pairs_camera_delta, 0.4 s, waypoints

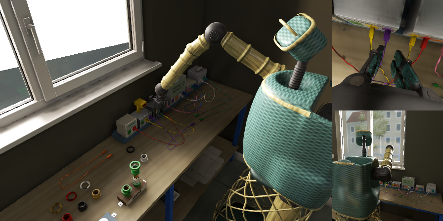R -54 33 1713, -12 73 67, 69 -42 58, 30. Camera 1162, 1 -81 -59

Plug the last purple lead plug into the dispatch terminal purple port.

position x=+70 y=-4 z=+0 rotation rx=-1.7 ry=+23.8 rz=+16.2
